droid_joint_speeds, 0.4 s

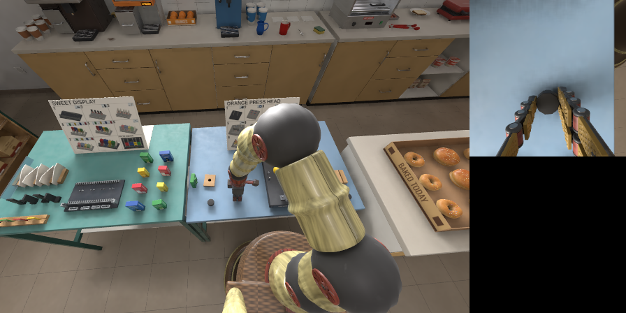R joints -30 7 50 106 1 16 -64, 379 203 27, 1 1 -100, -100 -5 -1, 34. Torso joints 252. Base. Camera 45 199 929, 53 3 -84, 6 -100 0

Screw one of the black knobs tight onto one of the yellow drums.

[0.01, -0.06, -0.03, 0.04, 0.00, 0.06, -0.03, 0.81, 0.000, 0.000, 0.000, 0.000]
